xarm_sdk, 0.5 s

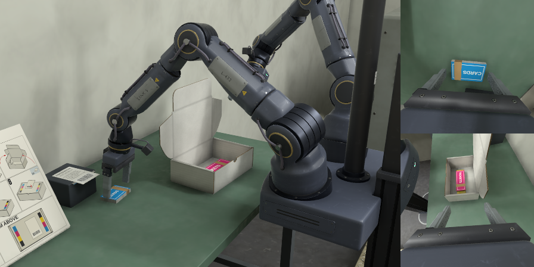R 461 -244 983, 0 67 -74, 100 0 0, 80. L 584 277 814, 13 3 -99, -22 98 0, 99. Base. Camera -388 1267 1483, 53 -78 -34, -82 -57 1
right.set_servo_cartesian([461.5, -243.7, 983.2, -180.0, -42.2, 90.3])
right.set_gripper_position(621)
left.set_servo_cartesian([583.8, 276.7, 813.6, -179.9, 7.7, -167.3])
left.set_gripper_position(769)
base.move(0.0, 0.0, 0.0)

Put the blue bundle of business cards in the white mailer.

right.set_servo_cartesian([461.2, -243.7, 983.3, -180.0, -42.1, 90.2])
left.set_servo_cartesian([583.8, 277.2, 800.4, -180.2, 7.9, -167.4])
left.set_gripper_position(850)
base.move(-0.1, -0.1, 0.0)
